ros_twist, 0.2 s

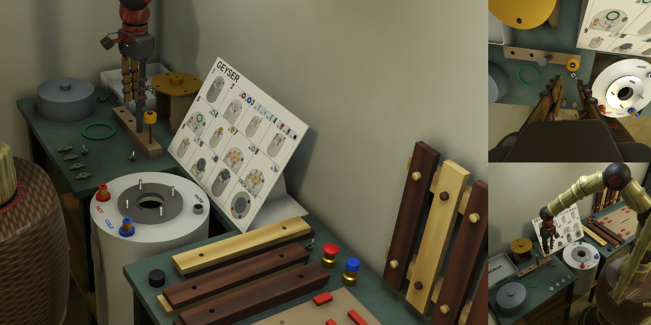R 469 322 182, 0 -2 -100, 26 -97 1, 33. Base. Camera 5 -1181 986, 40 75 -54, 90 -43 7

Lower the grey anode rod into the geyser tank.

twist: {linear: {x: 0.076, y: 0.194, z: 0.006}, angular: {x: 0.00, y: 0.00, z: 0.00}}
gripper: {position: 0.033}
cmd_vel: {linear: {x: 0.000, y: 0.000}, angular: {z: 0.00}}
